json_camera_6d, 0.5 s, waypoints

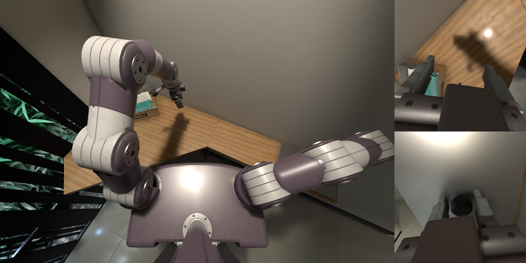R 626 210 829, 1 45 89, 43 -81 40, 45. L -96 -173 749, 5 21 98, 24 95 -21, 88. Base. Head 0 63. Camera 1662, 0 -45 -89
{"right": {"position": [0.626, 0.210, 0.829], "rotation": [-0.901, -0.382, 0.204, 0.433, -0.806, 0.405], "gripper": 0.045}, "left": {"position": [-0.096, -0.173, 0.749], "rotation": [0.968, -0.250, -0.002, 0.244, 0.946, -0.213], "gripper": 0.088}, "base": [0.000, 0.000, 0.000], "head": [0.003, 1.098]}

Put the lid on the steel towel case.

{"right": {"position": [0.626, 0.210, 0.829], "rotation": [-0.908, -0.372, 0.195, 0.420, -0.812, 0.406], "gripper": 0.036}, "left": {"position": [-0.097, -0.173, 0.749], "rotation": [0.968, -0.250, -0.002, 0.244, 0.946, -0.213], "gripper": 0.088}, "base": [0.000, 0.000, 0.000], "head": [0.003, 1.098]}
